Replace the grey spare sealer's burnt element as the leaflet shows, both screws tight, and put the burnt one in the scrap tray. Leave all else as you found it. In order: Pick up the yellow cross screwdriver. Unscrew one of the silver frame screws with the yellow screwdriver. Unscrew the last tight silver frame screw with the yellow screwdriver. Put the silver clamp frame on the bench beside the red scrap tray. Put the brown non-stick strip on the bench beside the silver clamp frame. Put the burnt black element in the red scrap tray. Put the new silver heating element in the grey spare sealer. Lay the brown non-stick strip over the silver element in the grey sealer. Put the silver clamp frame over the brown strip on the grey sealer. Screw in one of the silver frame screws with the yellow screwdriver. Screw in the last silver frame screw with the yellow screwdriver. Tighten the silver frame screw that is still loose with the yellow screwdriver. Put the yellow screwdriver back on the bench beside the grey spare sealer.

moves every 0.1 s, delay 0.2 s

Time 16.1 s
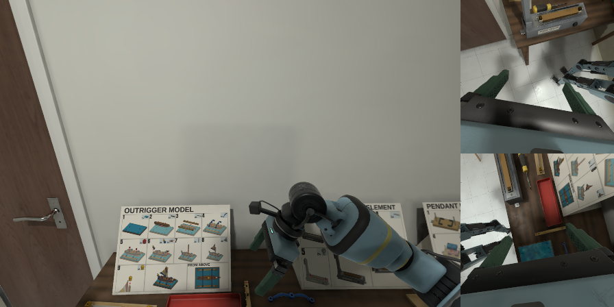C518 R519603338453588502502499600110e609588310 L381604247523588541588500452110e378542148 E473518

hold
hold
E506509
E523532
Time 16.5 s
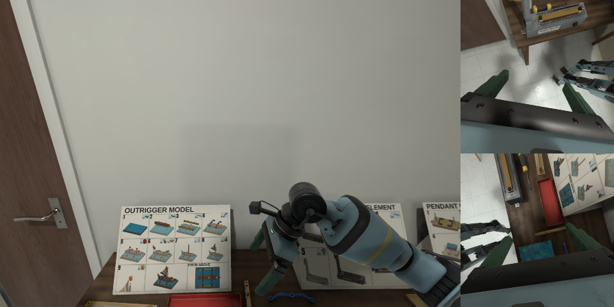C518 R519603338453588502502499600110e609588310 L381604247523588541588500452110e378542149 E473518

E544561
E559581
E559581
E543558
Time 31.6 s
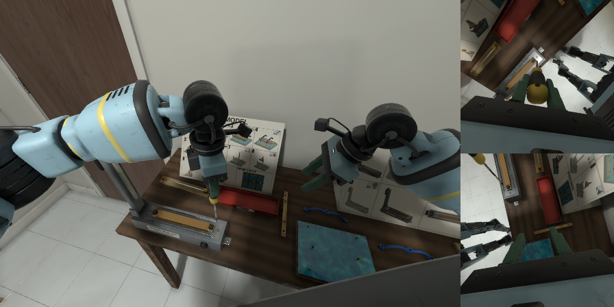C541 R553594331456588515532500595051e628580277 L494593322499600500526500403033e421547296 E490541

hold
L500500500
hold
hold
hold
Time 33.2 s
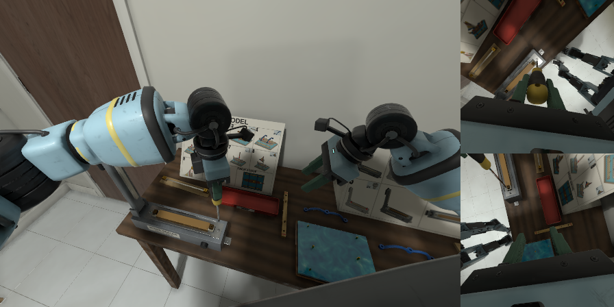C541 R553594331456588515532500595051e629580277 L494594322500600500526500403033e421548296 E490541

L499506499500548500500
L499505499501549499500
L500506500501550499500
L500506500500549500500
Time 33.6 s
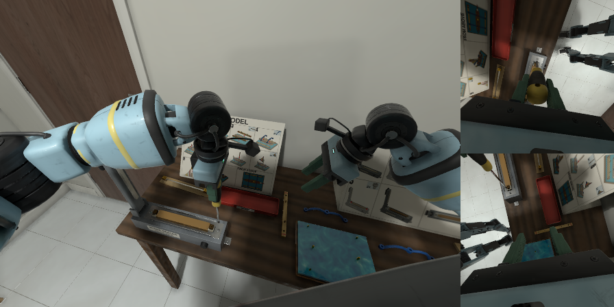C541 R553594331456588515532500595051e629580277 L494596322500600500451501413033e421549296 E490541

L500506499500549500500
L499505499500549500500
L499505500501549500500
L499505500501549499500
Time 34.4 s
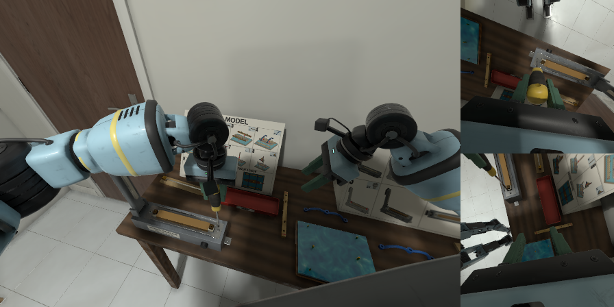C541 R553594331456588515532500595051e629580277 L493601322500600500406500533033e420551296 E490541

L500503500500529500500
L500501500500511500500
hold
hold
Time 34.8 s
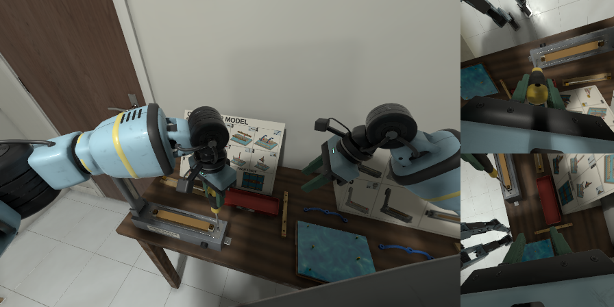C541 R553594331456588515532500595051e629580277 L493603322500600500430500571033e420551296 E490541

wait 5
L500504500
L500509499
L500512499
L500511500500497500500
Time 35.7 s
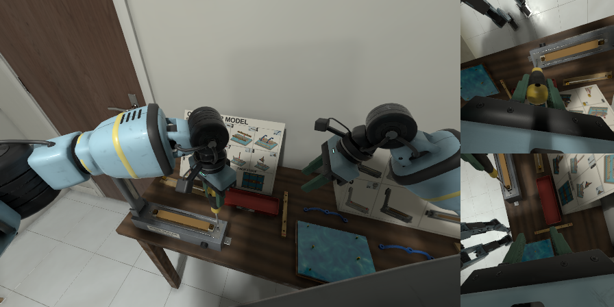C541 R553594331456588515532500595051e629580277 L493604322500600500430500571033e420552296 E490541

L500508499499478500500
L500508499499458500500
L500508500499450500500
L499507500498447500500
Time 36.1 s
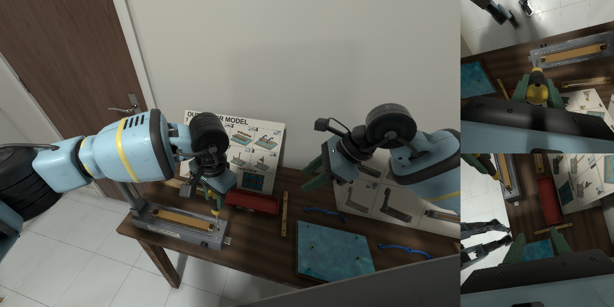C541 R553595331456588515532500595051e629581277 L493606323500600501415500553033e420554296 E490541

L500507500499447500500
L500507499499447500500
L500507499499447500500
L500507499499447500500
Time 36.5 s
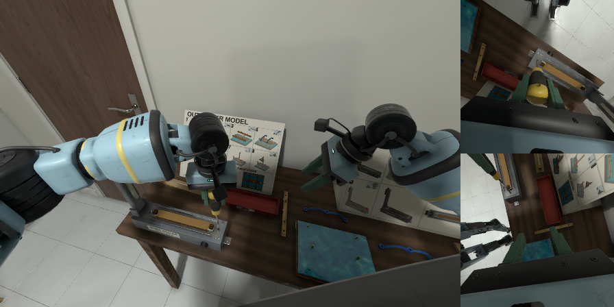C541 R553595331456588515532500595051e629581277 L493606322500600500402500478033e420555296 E490541

L500507500499447500500
L500507500499447500500
L500507500499447500500
L501507500499447500500
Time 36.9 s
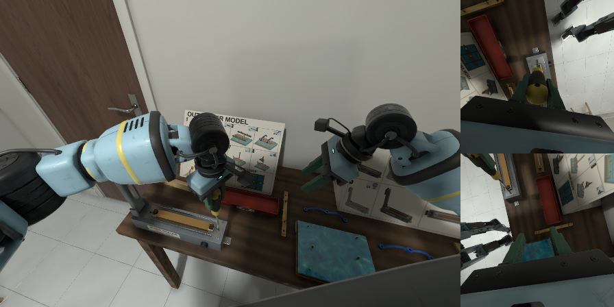C541 R553595331456588515532500595051e629581277 L493606322500600500448500415033e420556296 E490541

L501507500500447500500
L500507500500448500500
L500507501500447500500
L500507501500446500500
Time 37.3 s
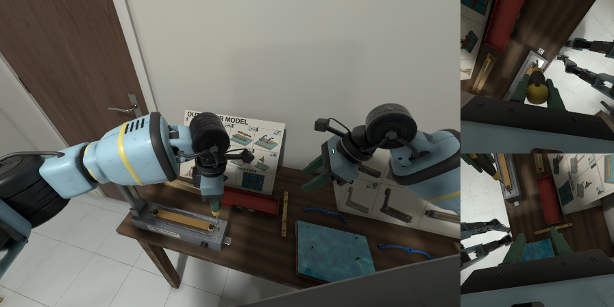C541 R553594331456588515532500595051e629581277 L493606322500600500524500403033e421558296 E490541

L500507501500447500500
L499507501500448500500
L499507501500447500500
L499508501500447501500
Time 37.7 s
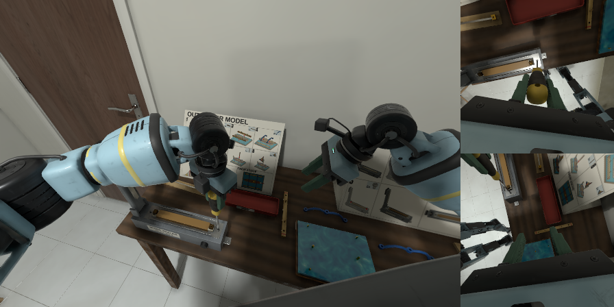C541 R553594331456588515532500595051e629581277 L493606322500600500586500449033e421560295 E490541

L499508501500446501500
L499508501500447501500
L499508501500447501500
L499508501500447501500e499501500
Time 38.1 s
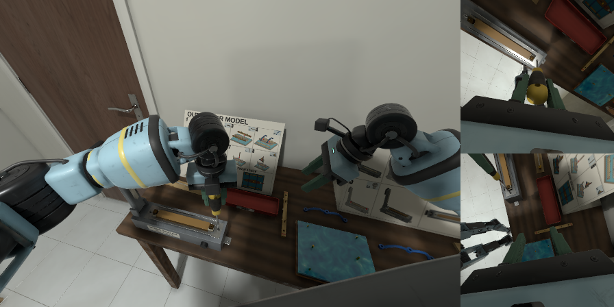C541 R553594331456588515532500595051e629581277 L493606322500600500597500526033e421563295 E490541

L499508500500447501500e498500500
L498508500500451501500
L498508500500469501500
hold
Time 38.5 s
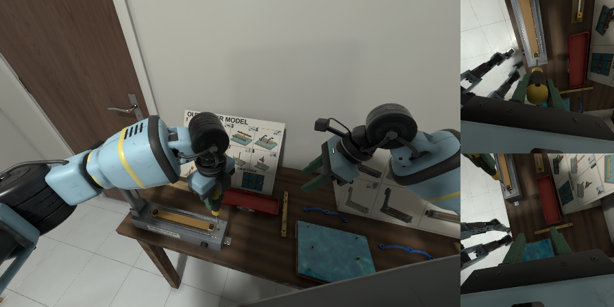C541 R553594331456588515532500595051e629581277 L493606322500600500550500587033e421563295 E490541

R500500501
L499508501
L499506501
L499498501500502501500
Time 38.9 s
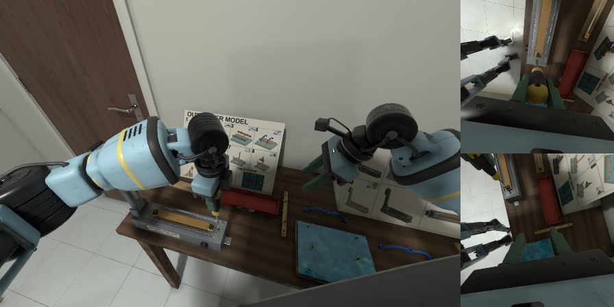C541 R553594331456588515532500595051e629580277 L493605322501600500534499594033e421563295 E490541

L499490501500509500500
L499489500500527500500
L500494499501544500500
L501500500501552500500
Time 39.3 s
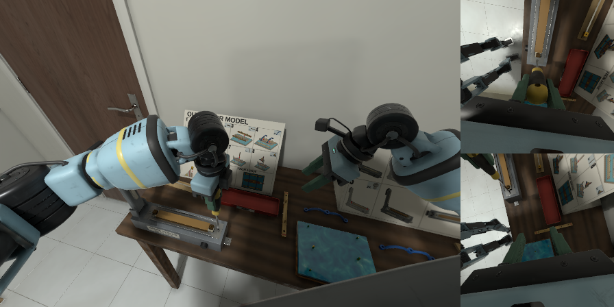C541 R553594331456588515532500595051e629580276 L493603322501600500544500590033e421561295 E490541

L500500501500554500500
L500500500500555500500
L500500500500554499500
L500500500501554499500
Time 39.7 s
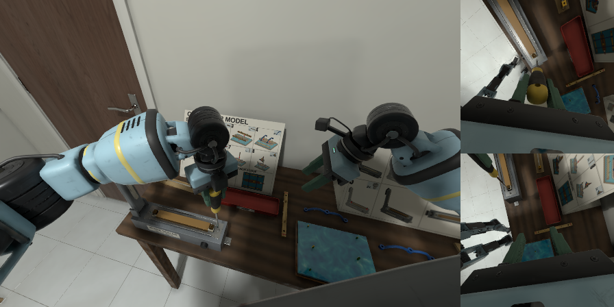C541 R553594331456588515532500595051e629580277 L493602322500600500594500533033e421558295 E490541

L500501500501553499500
L501501500500554500500
L500500500500554500500
L500500500501554499500
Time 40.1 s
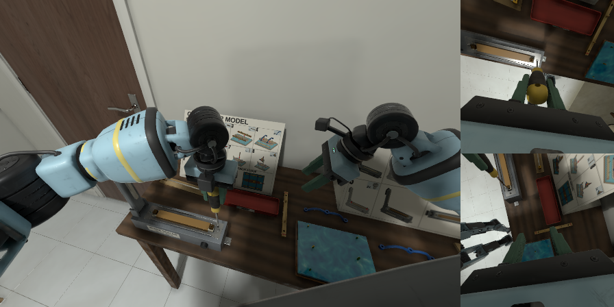C541 R553594331456588515532500595051e629580277 L493602322500600500589500454033e421556295 E490541

L500500500501555499500
L500500500500555500500
L501500500500554500500
L501500499500554500500
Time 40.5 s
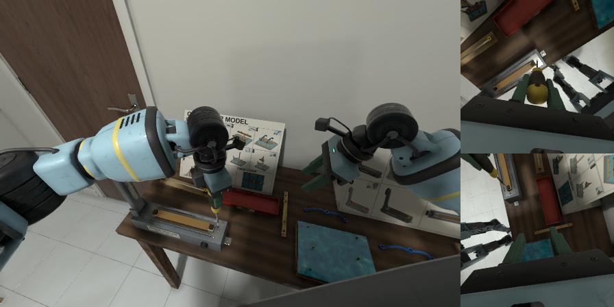C541 R553594331456588515532500595051e629580277 L493602322500600500526500404033e420555296 E490541

L500500499501554499500
L500500500501554499500
L500501500500554500500
L500500500500554500500
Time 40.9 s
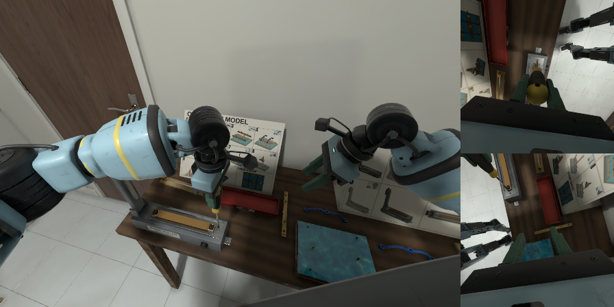C541 R553594331456588515532500595051e629580277 L493602322500600500447500415033e420553296 E490541

L500500500501554500500
L500500500501554500500
L500500500500554500500
L500500500500554499500
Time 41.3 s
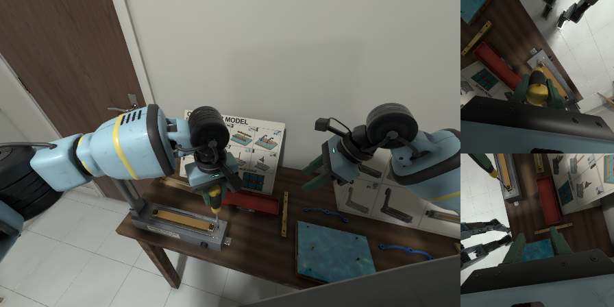C541 R553594331456588515532500595051e629580276 L493603322500600500402500480033e420552296 E490541

L500500500500551499500
L499500500500532500500
hold
hold
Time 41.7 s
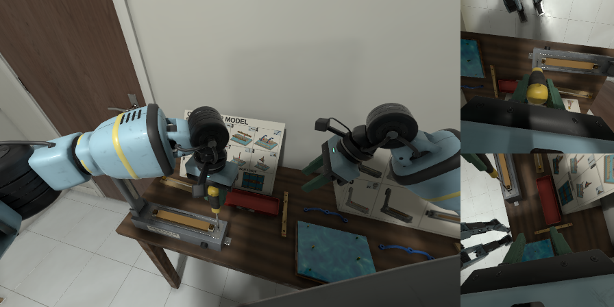C541 R553594331456588515532500595051e629580276 L493602322500600500415500553033e420552296 E490541

L500500500500500500500
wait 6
L500504500
L501508501
L501511501
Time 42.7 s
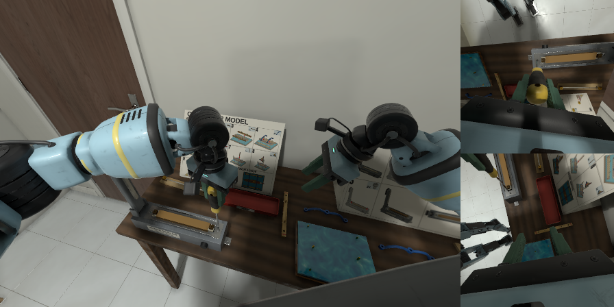C541 R553594331456588515532500595051e629580277 L493603322500600500417500556033e420552296 E490541

L500511501500497500500
L500508500500478500500
L499509500500458500500
L499508500500450500500
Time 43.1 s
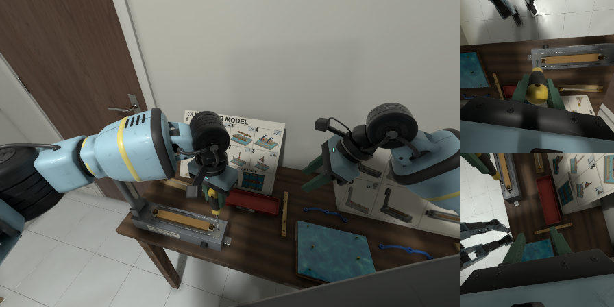C541 R553594331456588515532500595051e629581277 L493605323500600500410500544033e420553296 E490541

L498507501500447500500
L499507500500447500500
L499508500500447501500
L499507500500447501500
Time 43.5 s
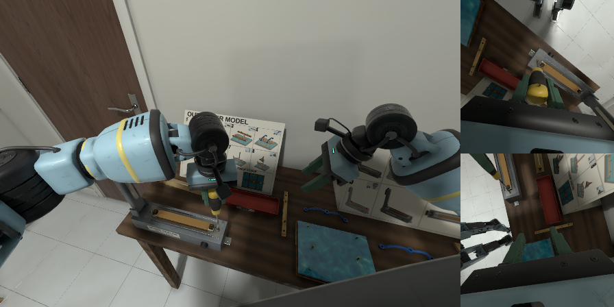C541 R553594331456588515532500595051e629581277 L493606323500600500405500469033e420555296 E490541

L498507500499446500500
L498508500499447500500
L499508499500447501500
L500508499500447501500
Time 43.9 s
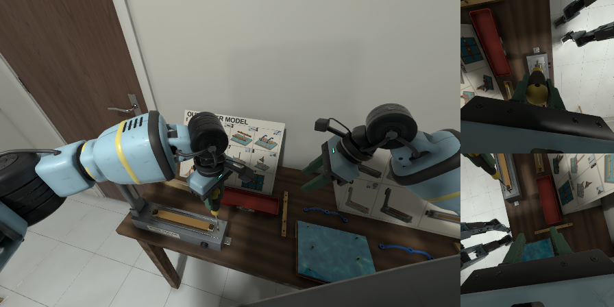C541 R553594331456588515532500595051e629581277 L493606322501600500456500410033e420556295 E490541

L499508499499447501500
L499508500499448500500
L499508500499447500500
L500508500499447501500
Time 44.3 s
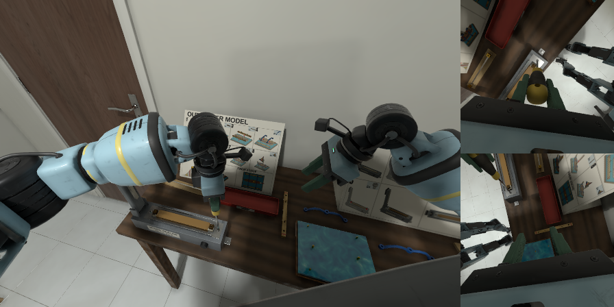C541 R553594331456588515532500595051e629580277 L493605322500600500533500406033e420558295 E490541

L500508499499447501500
L500508499499447501500
L500508500499447501500e502513498
L500508500499446501500
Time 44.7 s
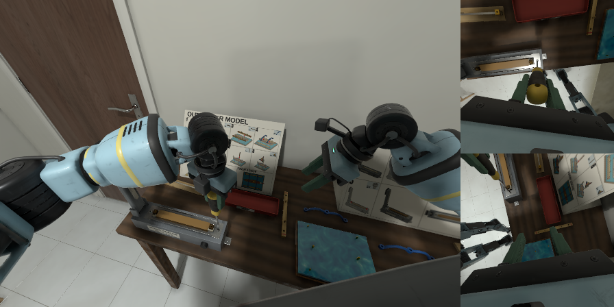C541 R553594331456588515532500595051e629580277 L493605322500600500590500457033e420560295 E490541

L500508500499447500500
L500508500499447500500
L500508501499447500500e499499500
L500508501499447500500e499497500
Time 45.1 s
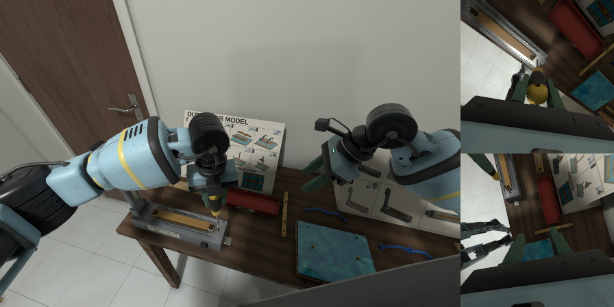C541 R553594331456588515532500595051e629580277 L493605322500600500594500535033e422564295 E490541

L500508501499446500500
L500508501500447501500
L500508501500451500500
L499508501500469500500
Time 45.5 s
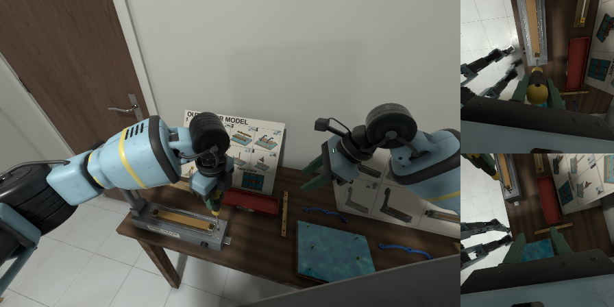C541 R553594331456588515532500595051e629581277 L494606322500600500541500591033e422563295 E490541

L499508501500489500500
hold
hold
L500498500500502500500
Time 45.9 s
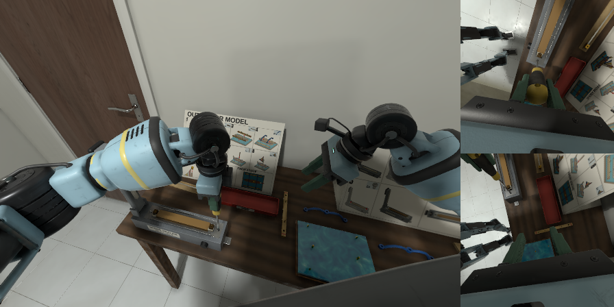C541 R553594331456588515532500595051e629581277 L494605322500600500515500599033e422564295 E490541

L500490500500509500500
L500489500500528500500e497483503
L500495499501546499500e496480502
L499499499501554499500
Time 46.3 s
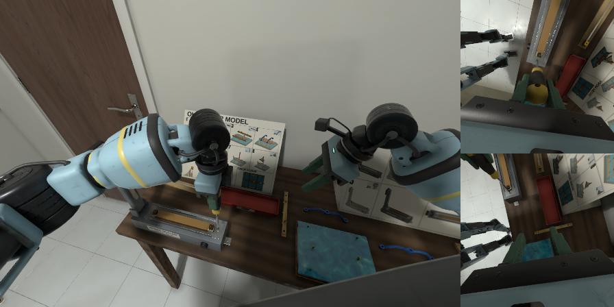C541 R553594331456588515532500595051e629580276 L494602322500600500534500594033e422560295 E490541

L499499499501556500500
L499501499500556500500
L500501500500556500500
L499500500500556499500
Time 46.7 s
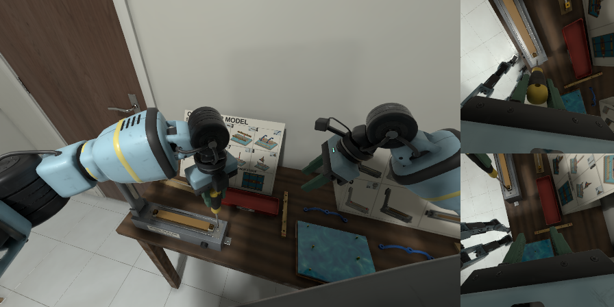C541 R553594331456588515532500595051e629580277 L493602322500600500593500538033e420556295 E490541

L499500500500557499500
L499500500501556499500
L499501500501556500500
L499500501501556500500
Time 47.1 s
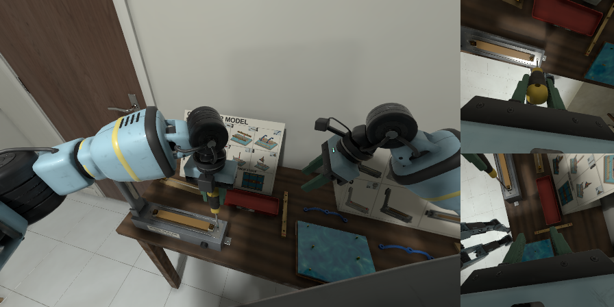C541 R553594331456588515532500595051e629580277 L493602322500600500590500455033e420555295 E490541

L500500501500555499500
L500500501500556499500
L499501501501557500500
L500500501501556500500
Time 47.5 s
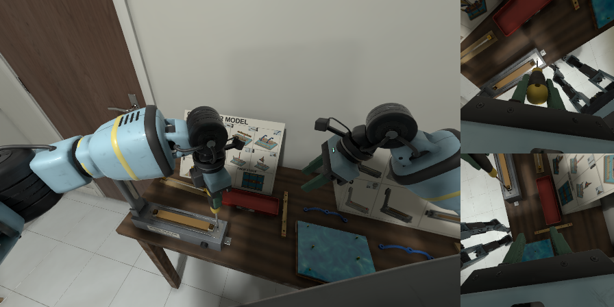C541 R553594331456588515532500595051e629580277 L493602322500600500525500403033e420554296 E490541

L500500501500556500500
L500500501500555500500
L501500501500557499500
L501500501500557499500
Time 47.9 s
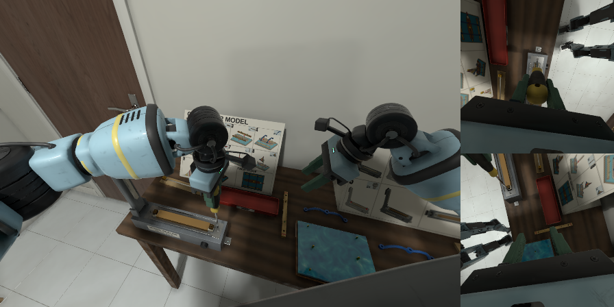C541 R553594331456588515532500595051e629580277 L492603323500600500445500417033e420552296 E490541

L501500500501557500500
L501500500501557500500
L501500500500556500500
L501500500500556499500
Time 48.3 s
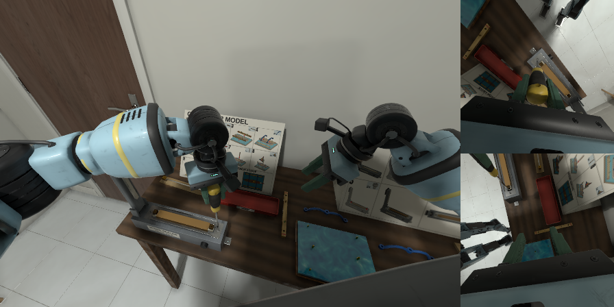C541 R553594331456588515532500595051e629580277 L493602323500600500401500487033e420551296 E490541

L501500500500553499500
L501500500501533500500
L501500500501511500500
L500500500500502500500
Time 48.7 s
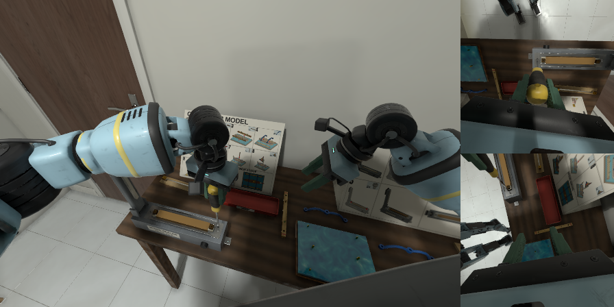C541 R553594331456588515532500595051e629580277 L493602323500600500416500554033e420551296 E490541

hold
hold
hold
hold
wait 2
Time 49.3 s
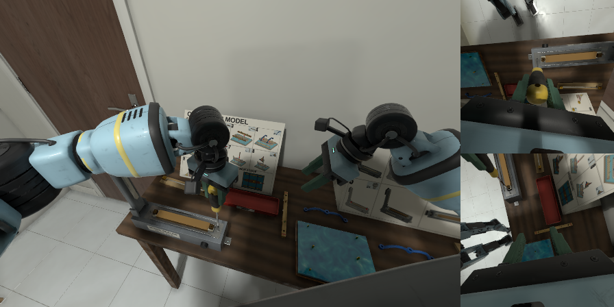C541 R553594331456588515532500595051e629580277 L493603323500600500417500556033e420551296 E490541

L500504499
L500508499
L500511500
L500512500500497500500
L500509500500478500500
L499509500500458500500
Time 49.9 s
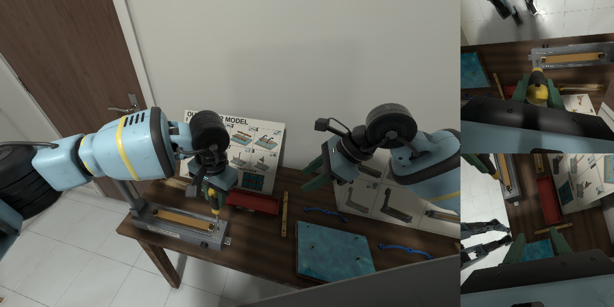C541 R553594331456588515532500595051e629580277 L493605323500600500417500555033e421552296 E490541

L499509501499449500500
L498509501499448500500
L498508500500447500500
L498508499500447500500
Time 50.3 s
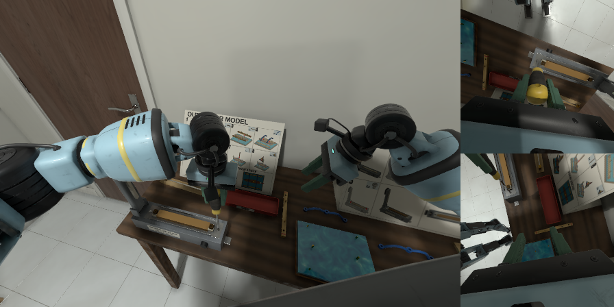C541 R553595331456588515532500595051e629581277 L493606323500600500400500498033e420554296 E490541

L499508500500447501500
L499508500499446501500
L499508500499447500500
L499508499500448500500
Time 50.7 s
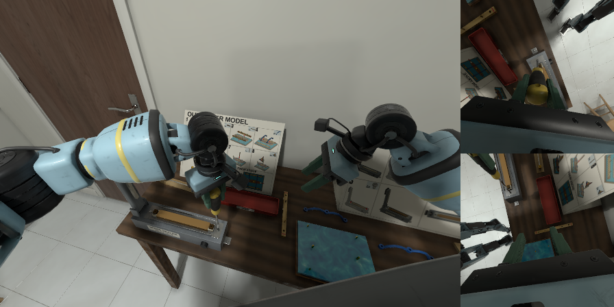C541 R553595331456588515532500595051e629581277 L493606323500600500432500427033e420555296 E490541

L499508499500447501500
L499508499500447501500
L499508499499446501500
L499508499499447500500
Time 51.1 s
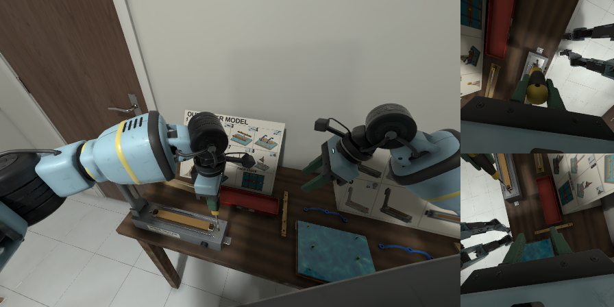C541 R553594331456588515532500595051e629581277 L493606322500600500504500400033e420557296 E490541

L500508499499447500500
L500508499499447501500
L500508499499446501500
L500508500499446501500
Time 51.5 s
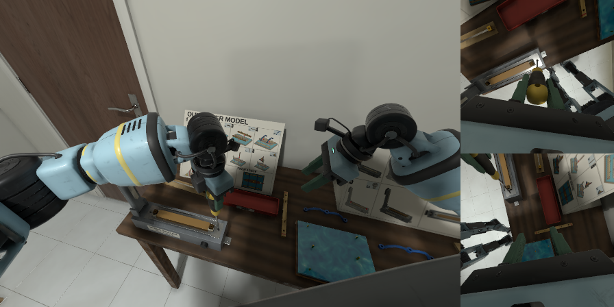C541 R553594331456588515532500595051e629581277 L493605322500600500574500433033e420558295 E490541

L500508500499447501500
L500508500499447500500
L500508500499447500500
L501508500499447501500
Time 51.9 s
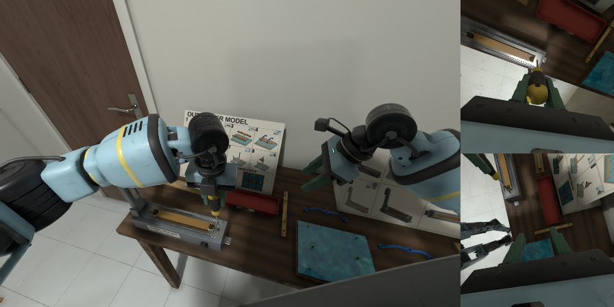C541 R553594331456588515532500595051e629581277 L493605322500600500600500506033e421561295 E490541

L501508501499447501500
L500508501499447500500
L499508501499446500500
L500508501500451500500
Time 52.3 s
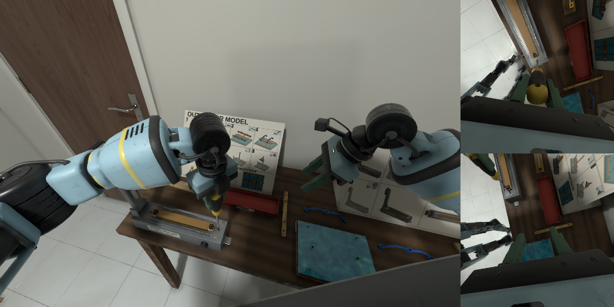C541 R553594331456588515532500595051e629581277 L493605322500600500558500582033e422563295 E490541

L500508501500469500500
L500508501500489500500
hold
hold
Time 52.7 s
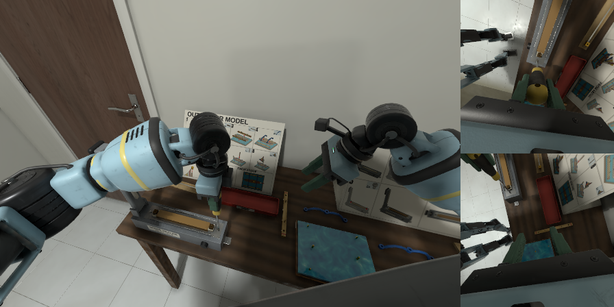C541 R553594331456588515532500595051e629580277 L494605322500600500515500599033e422565295 E490541

L500499500500502500500
L500491500500509500500e498489502
L500489500500528500500e497481503
L500494499500546500500e497485502
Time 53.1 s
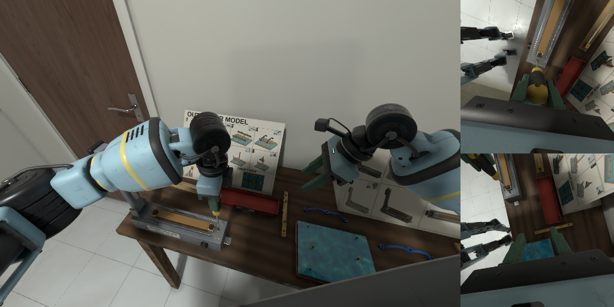C541 R553594331456588515532500595051e629580276 L494604322500600500520500598033e422563295 E490541

L499500499500554499500e497492500
L499500499500556499500
L498500500501556499500
L499501500501555500500
